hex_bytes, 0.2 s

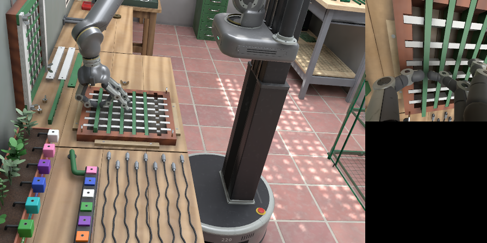R -209 779 1261, 15 99 2, 98 -15 10, 5, tips 0 -16 158, 30 105 170, 0 12 160, -30 105 171. Base. Camera 1600, 7 54 84, 99 -13 0

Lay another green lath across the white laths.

8007F78458D07F8800FFF800800800800800800800800800800800800800800800
